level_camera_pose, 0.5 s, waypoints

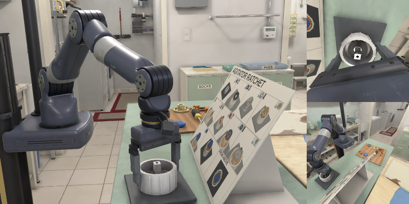R -2 340 694, 0 100 1, -82 0 -57, 104. Base. Camera 1269, -1 23 97, 100 3 0
R500585423500600501418500443104 B500500500

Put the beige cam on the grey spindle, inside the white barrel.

R500578424501600500418501443108
